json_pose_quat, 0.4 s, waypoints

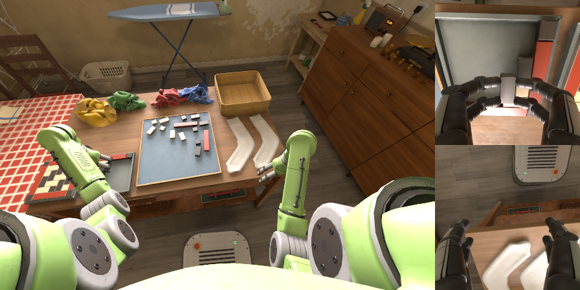R 359 -284 71, 0 0 -100, 0 100 0, 126, tips 18 -74 147, 18 74 147, -18 74 147, -18 -74 147. L 461 504 47, 0 0 -100, -8 100 0, 21, tips 18 19 130, 18 -18 130, -18 -18 130, -18 18 130. Base. Camera 103 -4 741, 55 -4 -84, -8 -100 0
{"right": {"position": [0.359, -0.284, 0.071], "rotation": [0.001, 0.000, -1.000, 0.000], "gripper": 0.126, "thumb": [0.018, -0.074, 0.147], "index": [0.018, 0.074, 0.147], "middle": [-0.018, 0.074, 0.147], "ring": [-0.018, -0.074, 0.147]}, "left": {"position": [0.461, 0.504, 0.047], "rotation": [0.001, 0.041, -0.999, 0.002], "gripper": 0.021, "thumb": [0.018, 0.019, 0.130], "index": [0.018, -0.018, 0.130], "middle": [-0.018, -0.018, 0.130], "ring": [-0.018, 0.018, 0.130]}, "base": [0.000, 0.000, 0.000]}

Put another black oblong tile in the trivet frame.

{"right": {"position": [0.359, -0.285, 0.072], "rotation": [0.000, 0.000, -1.000, 0.000]}, "left": {"position": [0.461, 0.503, 0.034], "rotation": [0.001, 0.045, -0.999, 0.002], "gripper": 0.006, "thumb": [0.018, 0.016, 0.128], "index": [0.018, -0.010, 0.127], "middle": [-0.018, -0.010, 0.127], "ring": [-0.018, 0.010, 0.126]}, "base": [0.000, 0.000, -0.001]}
